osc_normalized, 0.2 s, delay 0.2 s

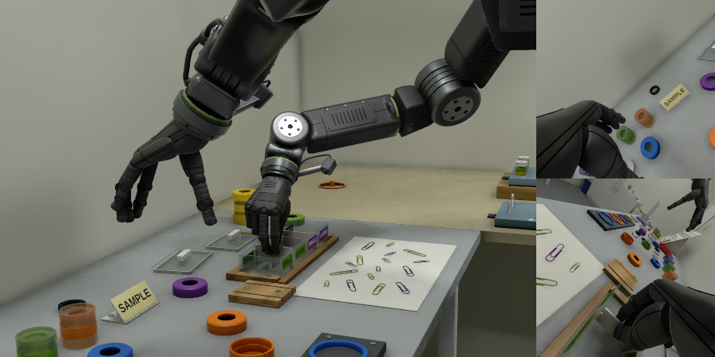R 465 -60 35, 3 6 -100, -4 100 6, 0, tips 12 34 104, 19 45 105, 5 44 105, -8 34 49, -17 32 46. L 440 301 182, 0 0 -100, -100 0 0, 81, tips 13 10 103, 18 -89 104, 3 -90 105, -11 -90 102, -24 -88 86. Camera 16 1004 385, 39 -90 -20, -92 -39 -3

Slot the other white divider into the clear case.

[0.000, 0.005, -0.015, 0.000, 0.000, 0.000, 1.00, 0.000, 0.000, 0.000, 0.000, 0.000, 0.000, 0.000, 0.000, 0.000, 0.000, 0.000, 0.000, 0.000, 0.000, 0.000, 0.000, 0.000, 0.000, 0.000, 0.000, 0.000, -1.00, 0.000, 0.000, 0.000, 0.000, 0.000, 0.000, 0.000, 0.000, 0.000, 0.000, 0.000, 0.000, 0.000, 0.000, 0.000]
